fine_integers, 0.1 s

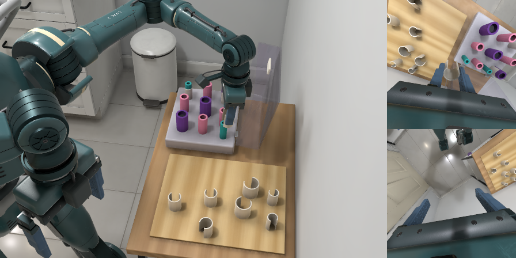R 404 -103 443, 0 0 -100, 0 100 0, 110. L 388 455 189, -6 -2 -100, -57 82 2, 33. Base. Camera 765 -342 1040, -36 59 -72, 86 52 0
40386,-10339,44259,-27,-31415,-16,11000,38811,45494,18939,9118,-29388,5,3287,0,0,0

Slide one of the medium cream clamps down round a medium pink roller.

40398,-10340,44245,-36,-31424,-3,11000,34477,48824,18074,7913,-29519,66,2302,-22,3,3
